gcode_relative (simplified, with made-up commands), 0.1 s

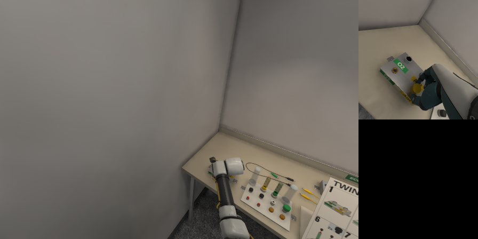R 631 -199 52, 0 0 -100, 94 -33 0, 16, tips 15 26 124, 15 70 125, 6 44 70, -10 42 62, -22 41 56. Base. Camera 83 10 719, 86 12 -49, 14 -99 0

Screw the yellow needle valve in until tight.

G91 G1 X0.0 Y0.0 Z0.0 A0.0 B0.0 C0.0 S15.9
M100 (thumb) -5.8 2.6 -0.4
M100 (index) 6.1 -1.7 -0.2
